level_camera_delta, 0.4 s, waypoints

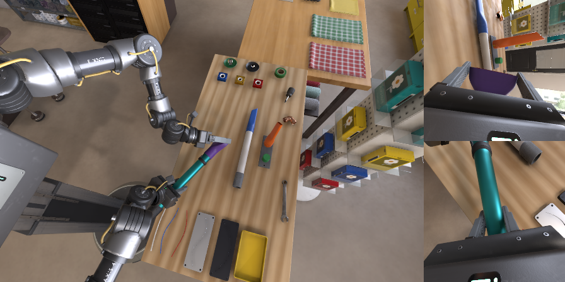R -143 758 155, 45 80 40, 72 -7 -69, 34. L 23 732 337, 89 45 4, 42 -78 -45, 99. Camera 1697, -2 91 41, 100 2 0

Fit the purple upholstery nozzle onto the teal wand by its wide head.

R500499499500500501466 L487501486500500500490
